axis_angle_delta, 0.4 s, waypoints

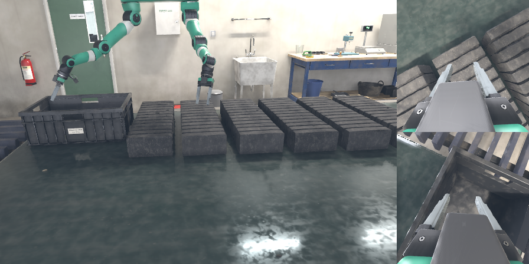R 369 -672 276, 18 -49 -85, -93 -36 0, 64. L 586 232 271, 44 -20 -88, -41 -91 0, 52. Base. Camera 2109 115 702, -93 5 -37, 7 100 -2

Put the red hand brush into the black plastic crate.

done
